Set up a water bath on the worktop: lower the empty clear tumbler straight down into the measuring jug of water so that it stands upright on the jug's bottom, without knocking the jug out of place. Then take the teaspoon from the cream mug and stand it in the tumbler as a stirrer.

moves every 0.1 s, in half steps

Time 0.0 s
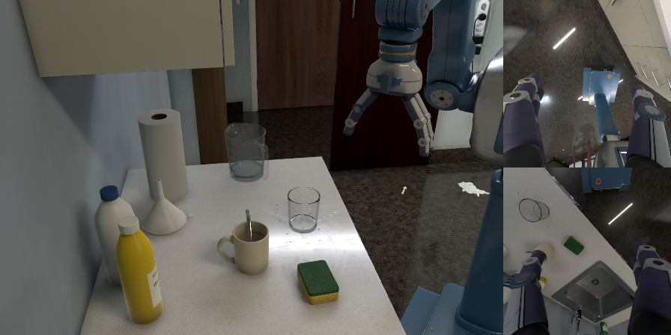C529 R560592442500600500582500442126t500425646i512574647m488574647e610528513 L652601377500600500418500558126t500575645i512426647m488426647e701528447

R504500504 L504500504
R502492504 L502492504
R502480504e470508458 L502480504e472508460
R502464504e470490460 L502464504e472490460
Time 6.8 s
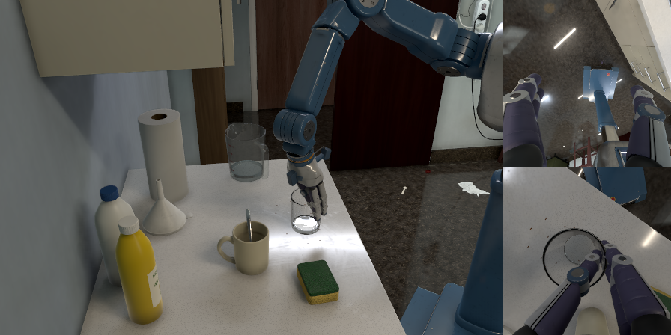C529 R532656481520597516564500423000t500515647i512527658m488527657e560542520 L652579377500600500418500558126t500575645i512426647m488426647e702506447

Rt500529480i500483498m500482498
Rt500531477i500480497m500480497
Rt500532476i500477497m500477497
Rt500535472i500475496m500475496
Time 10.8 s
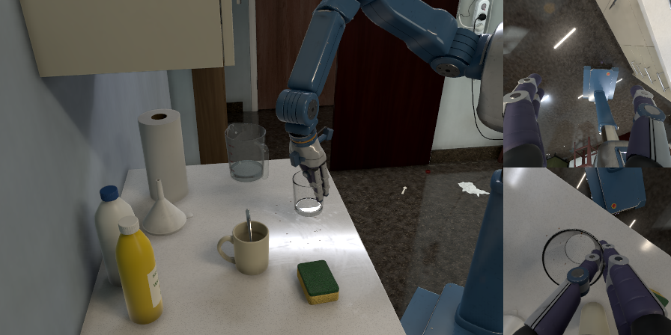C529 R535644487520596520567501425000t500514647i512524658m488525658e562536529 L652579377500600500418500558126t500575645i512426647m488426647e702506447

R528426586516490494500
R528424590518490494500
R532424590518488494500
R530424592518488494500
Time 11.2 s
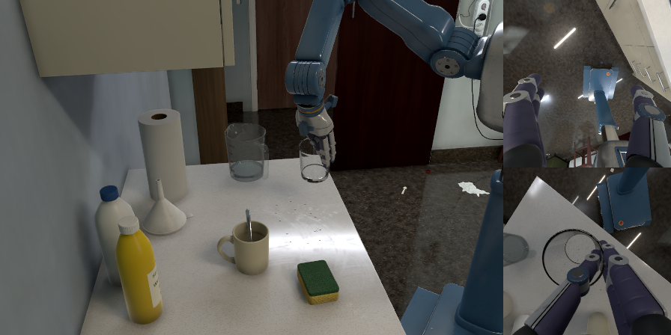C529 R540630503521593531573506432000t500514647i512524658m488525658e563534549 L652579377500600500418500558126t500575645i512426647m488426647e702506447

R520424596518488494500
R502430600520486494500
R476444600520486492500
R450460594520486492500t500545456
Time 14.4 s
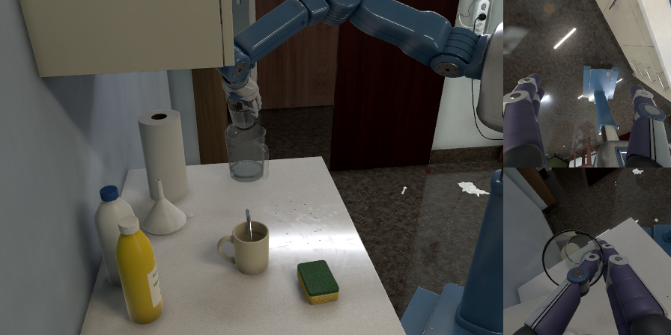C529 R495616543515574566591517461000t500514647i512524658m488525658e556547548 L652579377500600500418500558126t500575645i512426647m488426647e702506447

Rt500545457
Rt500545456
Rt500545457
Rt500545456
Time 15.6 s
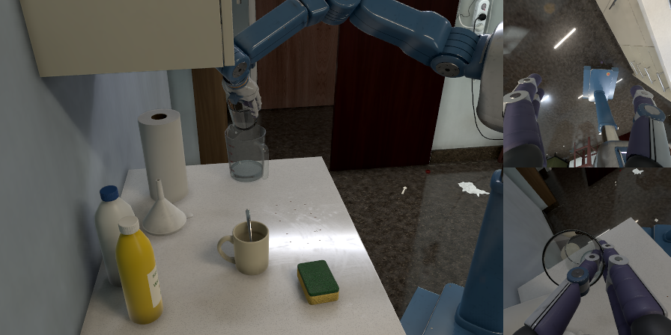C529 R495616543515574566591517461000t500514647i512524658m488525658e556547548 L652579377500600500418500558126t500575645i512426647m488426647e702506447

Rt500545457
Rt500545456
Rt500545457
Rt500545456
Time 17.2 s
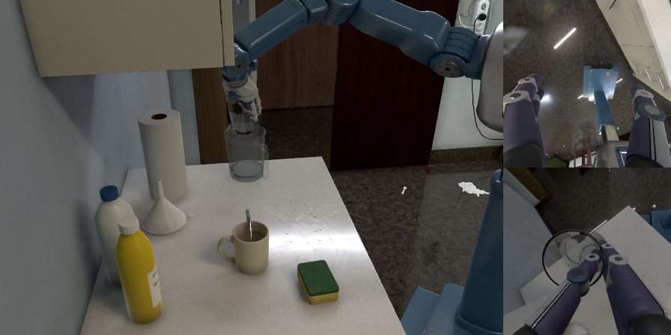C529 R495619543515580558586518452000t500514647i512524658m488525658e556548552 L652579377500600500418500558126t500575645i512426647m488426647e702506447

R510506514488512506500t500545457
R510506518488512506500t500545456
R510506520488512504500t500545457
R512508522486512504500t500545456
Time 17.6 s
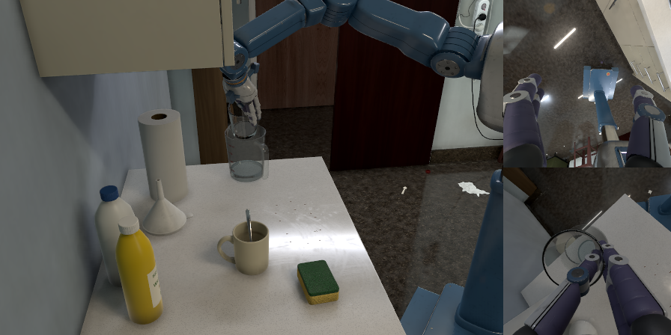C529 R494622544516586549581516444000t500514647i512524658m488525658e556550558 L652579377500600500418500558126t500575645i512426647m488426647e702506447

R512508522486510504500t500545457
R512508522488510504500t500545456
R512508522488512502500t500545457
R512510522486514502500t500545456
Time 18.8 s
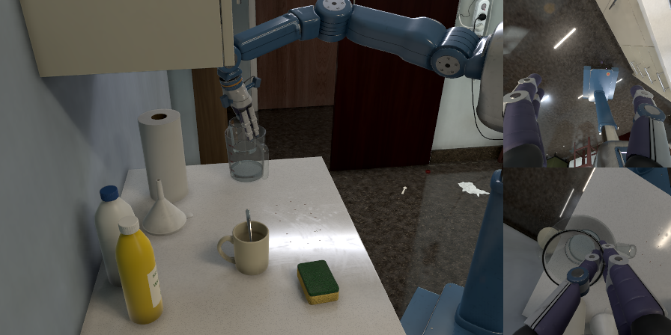C529 R493636548522596518559502420000t500514647i512524658m488525658e557563572 L652579377500600500418500558126t500575645i512426647m488426647e702506447

R518526520494520500500t500545457
R518528520496520500500t500545456
R518532518496518502500t500545457
R518534516498514502500t500545456
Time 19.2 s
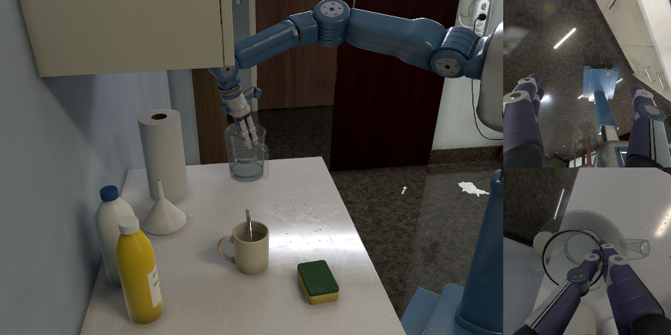C529 R493644549524596512548499412000t500514647i512524658m488525658e556566572 L652579377500600500418500558126t500575645i512426647m488426647e702506447

R520534516498512502500t500545457
R520528516500510502500t500545456
R520518514500508502500t500545457
R518512512500506502500t500545456
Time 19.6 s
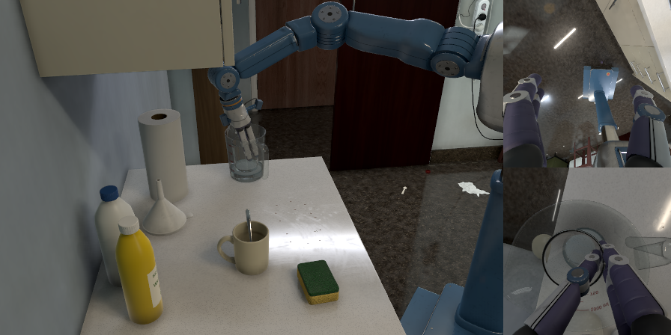C529 R493651550524597511543499410000t500514647i512524658m488525658e555568571 L652579377500600500418500558126t500575645i512426647m488426647e702506447

R518510512500504502500t500545457
R518508512500504502500t500545456
R518504512t500545457
R518498512t500545456
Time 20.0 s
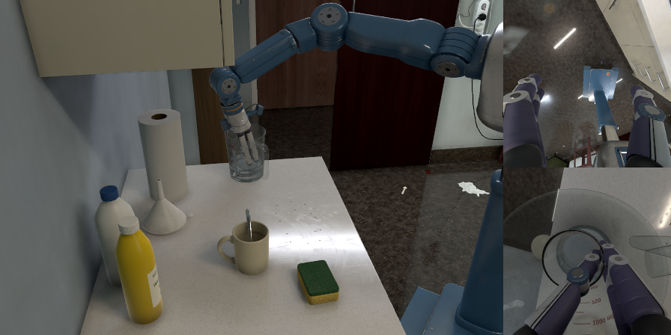C529 R493656550523597510541500409000t500514647i512524658m488525658e555569570 L652579377500600500418500558126t500575645i512426647m488426647e702506447

Rt500545457
R518494512500502500500t500545456
Rt500545457
Rt500545456i500449481
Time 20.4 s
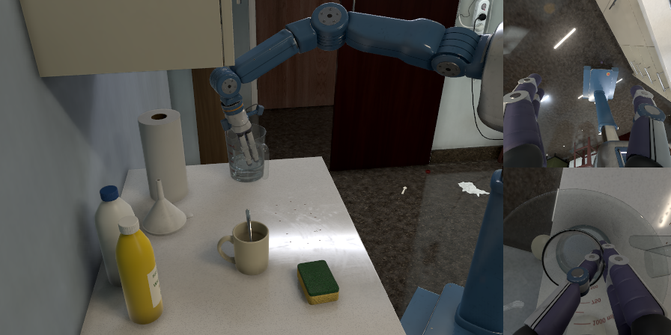C529 R493656550523597510540500408000t500514647i512524658m488525658e555569570 L653579377500600500418500558126t500575645i512426647m488426647e702506447

Rt500540465i500459487m500457487
Rt500501500i500499500m500499500
Rt500497501m500499500
Ri500499500m500499500
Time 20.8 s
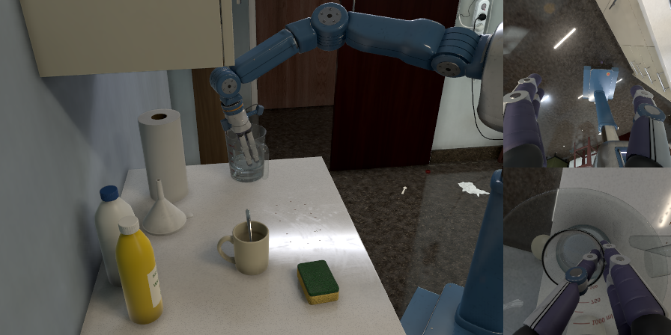C529 R493656550523597510540500408000t500512648i512526658m488527658e555569570 L653579377500600500418500558126t500575645i512426647m488426647e702506447

Rt500496501i500497500
Rt500494502i501497500
Rt500494502i501498500m499499500
Rt500494502
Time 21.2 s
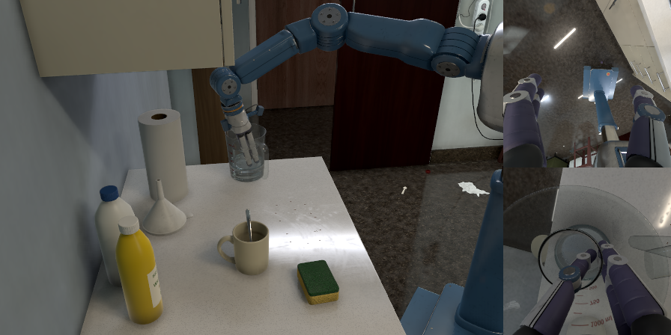C529 R493656550523597510540500408002t500506650i512525658m488525658e555569570 L652579377500600500418500558126t500575645i512426647m488426647e702506447

Rt500494502
Rt500494502
Rt500494502
Rt500494502
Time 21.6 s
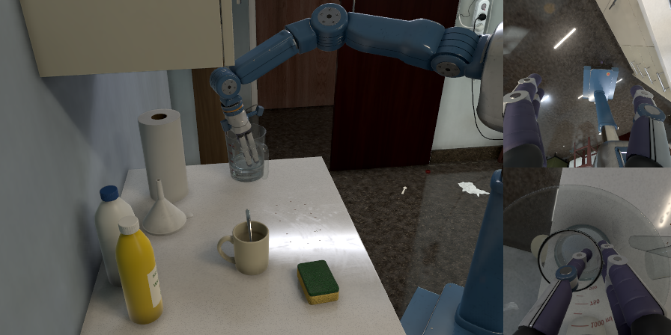C529 R493656550523597510540500408009t500499652i512525658m488525658e555569570 L652579377500600500418500558126t500575645i512426647m488426647e702506447

Rt500494502
Rt500494502
Rt500494501
Rt500494501
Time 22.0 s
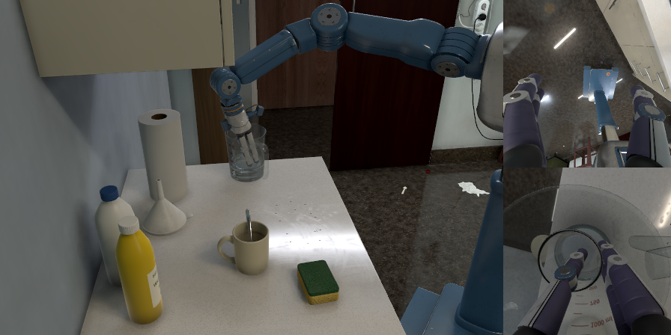C529 R493656550523597510540500408016t500492654i512525658m488525658e555569570 L652579377500600500418500558126t500575645i512426647m488426647e702506447

R518488510t500494501
Rt500494501
R518488512t500494501
Rt500494501
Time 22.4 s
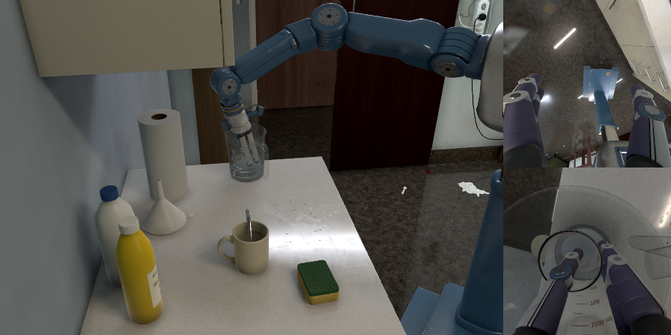C529 R493656550523597510540500408023t500485655i512525658m488525658e555569570 L652579377500600500418500558126t500575645i512426647m488426647e702506447

Rt500494501
Rt500494501
R518484512500500500500t500494500
R518474512500498500500
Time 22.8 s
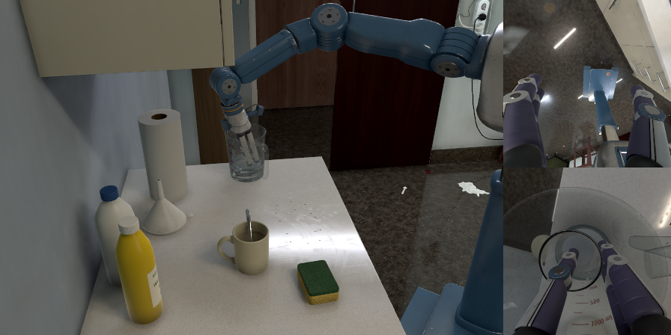C529 R493655550523597510541500409030t500477656i512525658m488525658e555569570 L652579377500600500418500558126t500575645i512426647m488426647e702506447

R518460510500494498500t500495500
R518446510500492498500t500494500
R518434508500488498500t500494500
R518426508502484498500t500494500
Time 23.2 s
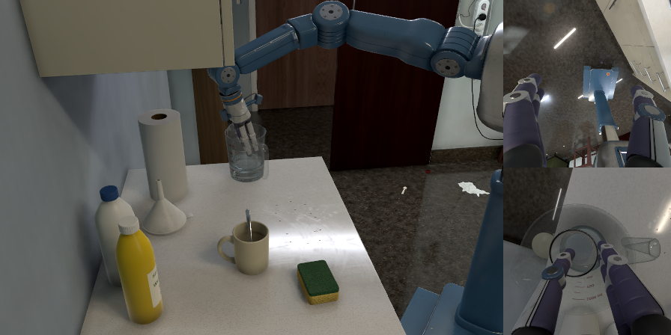C529 R493646549523597512547499412037t500471656i512524658m488525658e556568572 L652579377500600500418500558126t500575645i512426647m488426647e702506447

R520426508504480498500t500494500
R522432508506476500500t500494500
R522442508508474500500t500494500
R522450508512476498500t500494500
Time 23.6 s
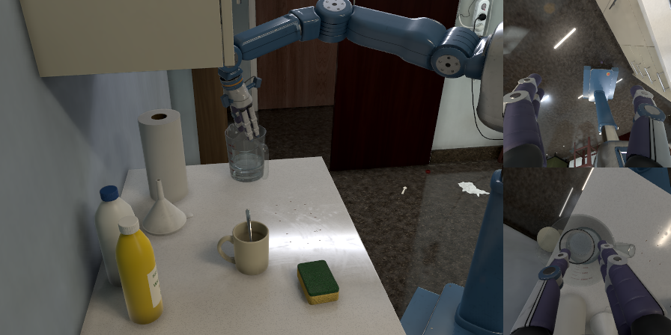C529 R493634548520596520562503421044t500464656i512524658m488525658e557564573 L652579377500600500418500558126t500575645i512426647m488426647e702506447

R522456506514476498500t500494500
R520460504516478498500t500494499
R518464502516478496500t500494499
R518468502518480494500t500494499
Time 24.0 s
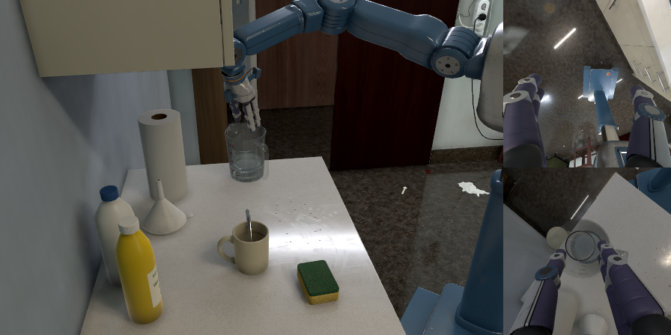C529 R494627546518592534574510434051t500456656i512524658m488525658e557557569 L652579377500600500418500558126t500575645i512426647m488426647e702506447

R516472502516484496500t500494499
R514478504512490498500t500494499
R512486508508496498500t500494499
R512492514t500494499
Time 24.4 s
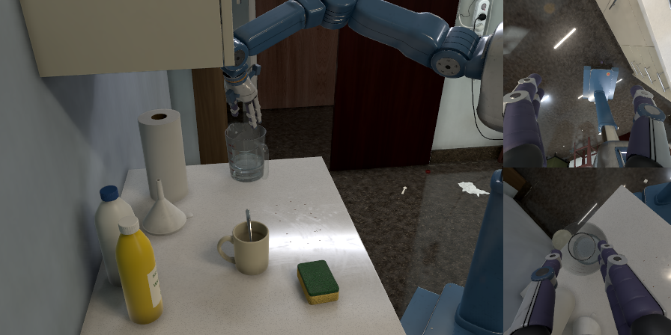C529 R495624545516589543579514440058t500449655i512524658m488525658e557553564 L652579377500600500418500558126t500575645i512426647m488426647e702506447

Rt500494499
Rt500494499
Rt500494498
Rt500494498
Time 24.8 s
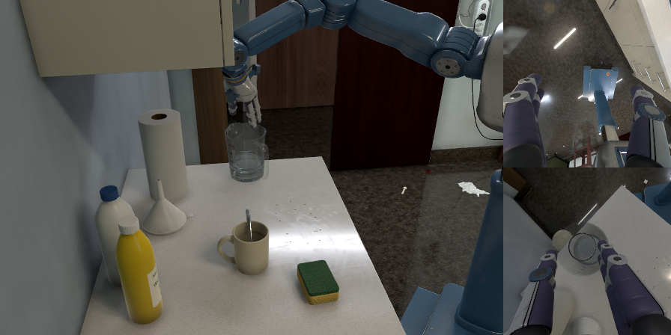C529 R494624545516589543579514440065t500442653i512524658m488525658e557552563 L652579377500600500418500558126t500575645i512426647m488426647e702506447

Ri500501500m500501500
Rt500495499i500509500m500509500
Rt500492497i500524498m500526498
Rt500488495i500535494m500538493
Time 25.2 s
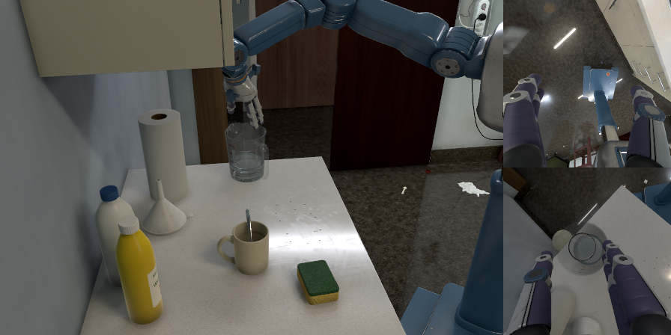C529 R494624545516589542578514440086t500435651i512537657m488538658e557552563 L652579377500600500418500558126t500575645i512426647m488426647e702506447

Rt500488494i500541489m500545488
Rt500491495m500529489
Ri500519493m500518492
Rm500508495
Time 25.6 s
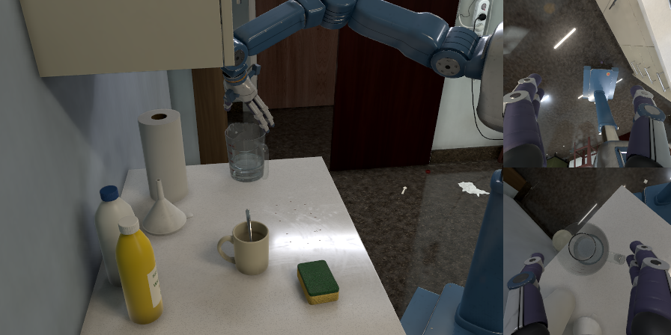C529 R494624545516589542578514440126t500425645i512572648m488571648e557552563 L652579377500600500418500558126t500575645i512426647m488426647e702506447

Rt500499500
Rt500500501m500502499
hold
Rt500501500
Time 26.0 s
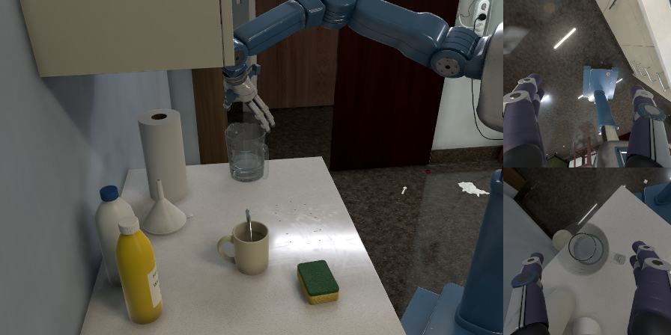C529 R494624545516589542578514440126t500424646i512574647m488574647e557552563 L652579377500600500418500558126t500575645i512426647m488426647e702506447

hold
R512496510t500511500i500490500m500490500
R510498504498504502500t500512500i500488500m500488500
R508500494496508508500t500511499i500490499m500489499
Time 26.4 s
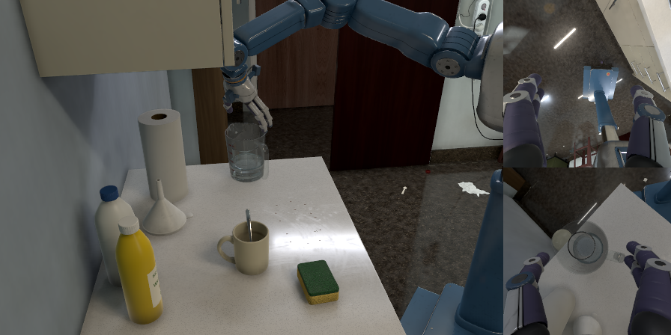C529 R494624544516590541577515439111t500435646i512563647m488563647e556552563 L652579377500600500418500558126t500575645i512426647m488426647e702506447

R504506480492512514500t500508499i500490499m500490499
R502510464488516518500t500506500i500490500m500489500
R500514452486520520500t500506500i500488500m500488500
R500514446484524522500t500506500i500488500m500488500
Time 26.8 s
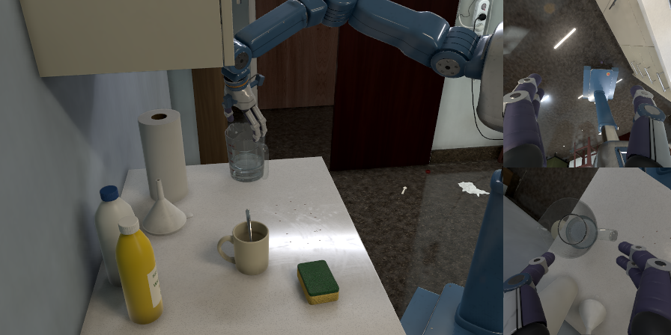C529 R492628533508594533567519429091t500443646i512551647m488551647e557550560 L652579377500600500418500558126t500575645i512426647m488426647e702506447

R500514444480526522500t500507500i500489500m500488500
R502514442478528520500t500507500i500488500m500488500
R504514442478528518500t500508500i500488500m500488500
R506512442478528516500t500509500i500488500m500488500
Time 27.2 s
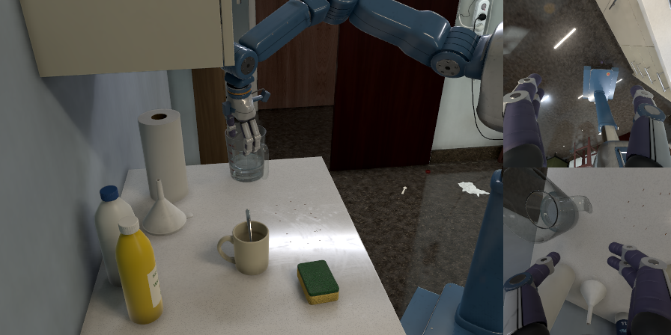C529 R490632518499598518550516415069t500452646i512538647m488537647e557548557 L652579377500600500418500558126t500575645i512426647m488426647e702506447

R506510442478528514500t500509500i500488500m500488500
R508510444478530512500t500509500i500488500m500488500
R510508444478530512500t500511500i500488500m500488500
R512508444476532510500t500512500i500494500m500495500
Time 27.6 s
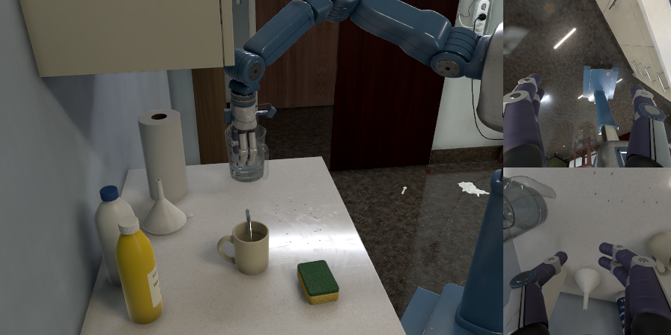C529 R490634503492600504530506405043t500463646i512524647m488523647e557546553 L652579377500600500418500558126t500575645i512426647m488426647e702506447

R512506446476530508500t500512500i500494500m500495500
R512506448476530506500t500512500
R514504450476532504500t500503499i500496499m500496499
R514504450476532502500t500510497i500491497m500491497
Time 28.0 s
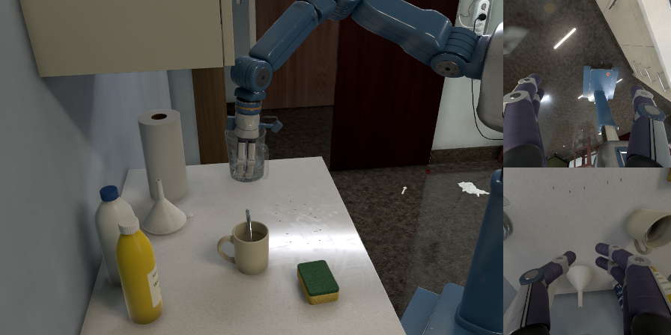C529 R491636491488599491511492401029t500475646i512520647m488520647e557544549 L652579377500600500418500558126t500575645i512426647m488426647e702506447

R516504454476530502500t500503499i500498499m500498499
R516502454476532502500t500511497i500493498m500494498
R516500456476532500500t500500502i500504502m500504502
R518500460476530498500t500502500i500500501m500500501
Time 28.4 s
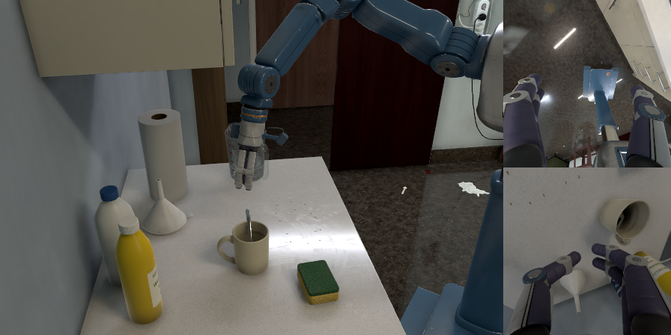C529 R493637479484596478490476403016t500482644i512515645m488515645e557543546 L652579377500600500418500558126t500575645i512426647m488426647e702506447

R518500460476530496500t500497502i500505502m500505502
R518500464478530496500
R516500472482528496500i500503500
R514498482486520496500
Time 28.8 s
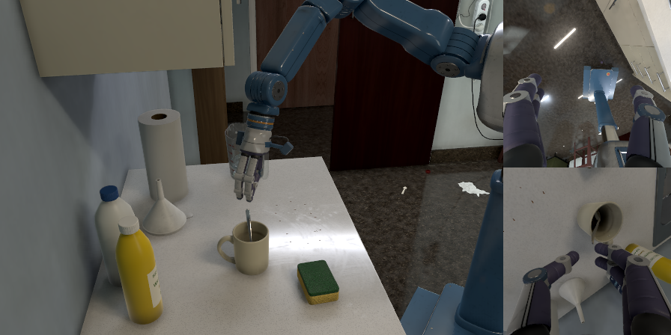C529 R495638468480592467468462413023t500479645i512519647m488519647e558542543 L652579377500600500418500558126t500575645i512426647m488426647e702506447

R512496492490514498500
R510496502494508498500
hold
hold
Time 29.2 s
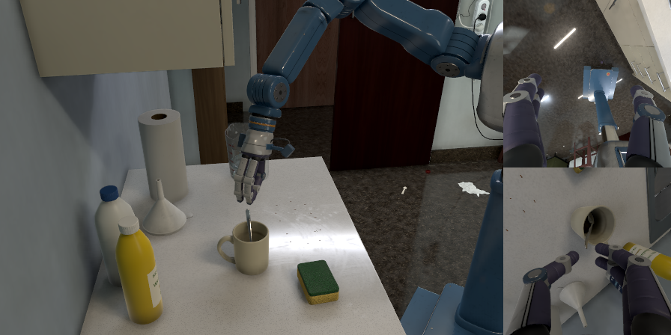C529 R495638466480591464464459417024t500479645i512520646m488520647e558541541 L652579377500600500418500558126t500575645i512426647m488426647e702506447

hold
hold
hold
R506496514
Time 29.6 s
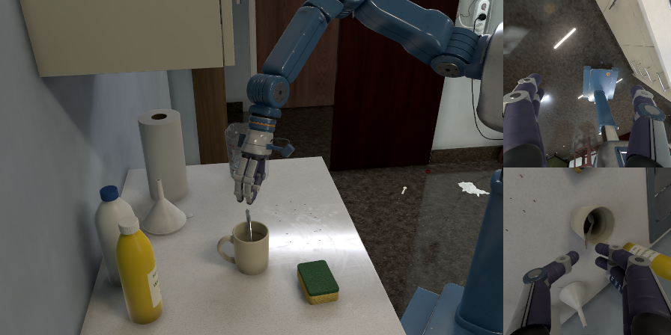C529 R495638466480591464464459416024t500479645i512520646m488520647e558541541 L652579377500600500418500558126t500575645i512426647m488426647e702506447

hold
hold
hold
hold
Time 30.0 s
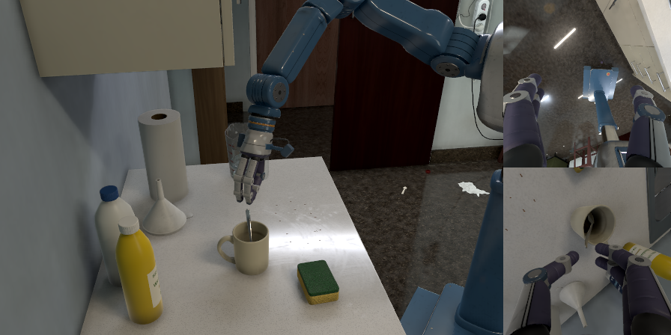C529 R495638466480591464464459416024t500479645i512520646m488520647e558541541 L652579377500600500418500558126t500575645i512426647m488426647e702506447

hold
hold
hold
hold
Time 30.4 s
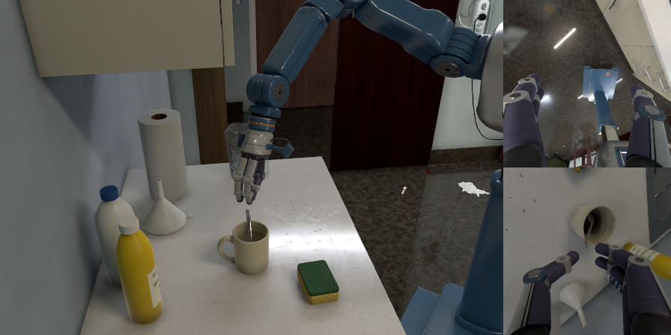C529 R495638466480591464464459416024t500479645i512520646m488520647e558541541 L652579377500600500418500558126t500575645i512426647m488426647e702506447

hold
hold
hold
hold
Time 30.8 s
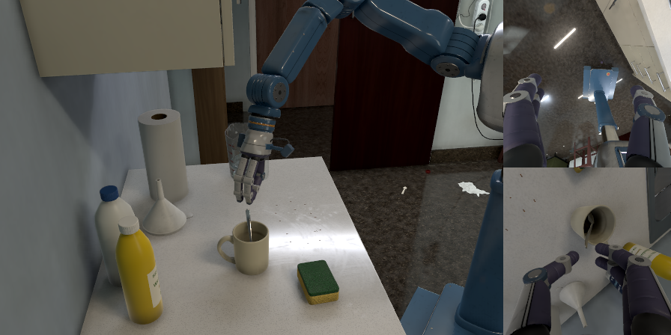C529 R495638466480591464464459416024t500479645i512520646m488520647e558541541 L652579377500600500418500558126t500575645i512426647m488426647e702506447

hold
hold
hold
hold
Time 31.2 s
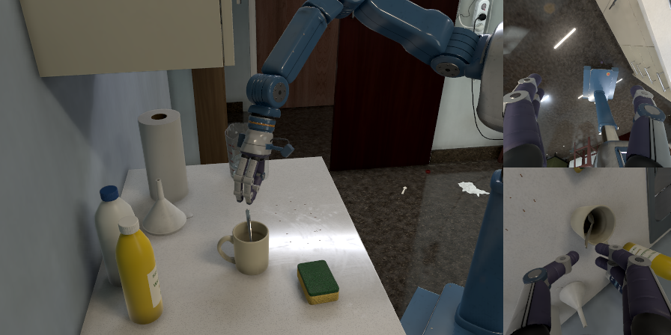C529 R495638466480591464464459416024t500479645i512520646m488520647e558541541 L652579377500600500418500558126t500575645i512426647m488426647e702506447

hold
hold
hold
hold
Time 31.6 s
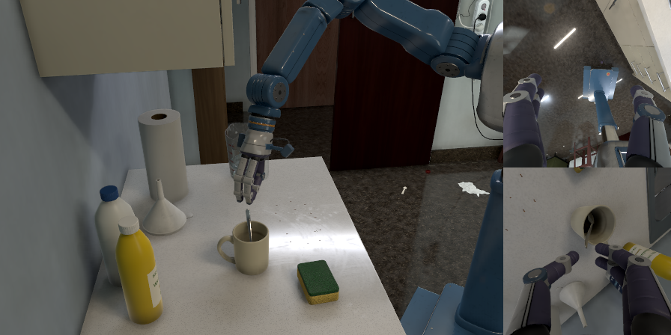C529 R495638466480591464464459416024t500479645i512520646m488520647e558541541 L652579377500600500418500558126t500575645i512426647m488426647e702506447

hold
hold
hold
hold
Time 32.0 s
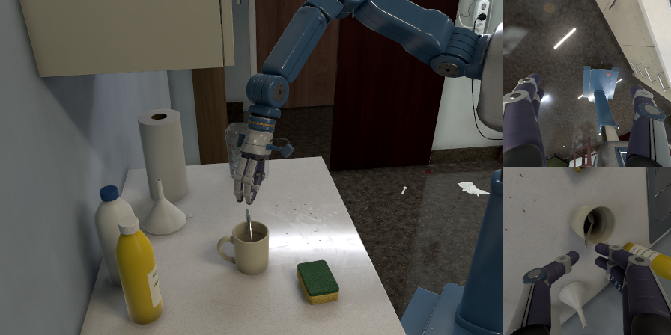C529 R495638466480591464464459416024t500479645i512520646m488520647e558541541 L652579377500600500418500558126t500575645i512426647m488426647e702506447

hold
hold
hold
hold
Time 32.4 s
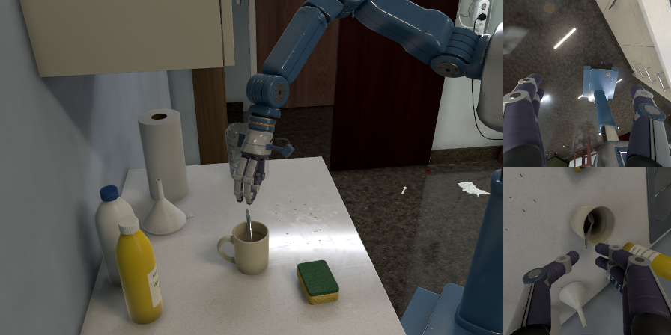C529 R495638466480591464464459416024t500479645i512520646m488520647e558541541 L652579377500600500418500558126t500575645i512426647m488426647e702506447

hold
hold
hold
hold
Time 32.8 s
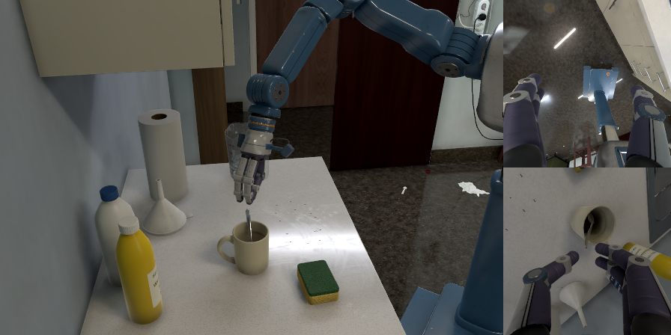C529 R495638466480591464464459416024t500479645i512520646m488520647e558541541 L652579377500600500418500558126t500575645i512426647m488426647e702506447

hold
hold
hold
hold
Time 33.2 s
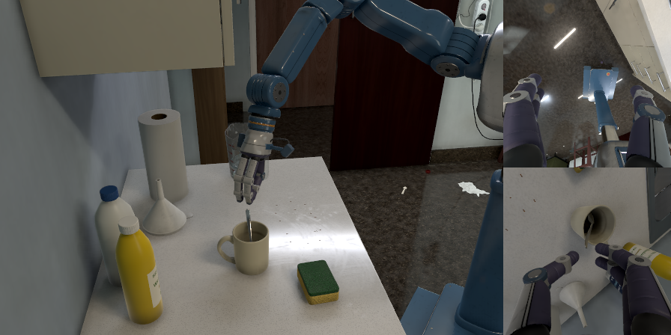C529 R495638466480591464464459416024t500479645i512520646m488520647e558541541 L652579377500600500418500558126t500575645i512426647m488426647e702506447

hold
hold
R508502512500504500500
R506510508500508502500
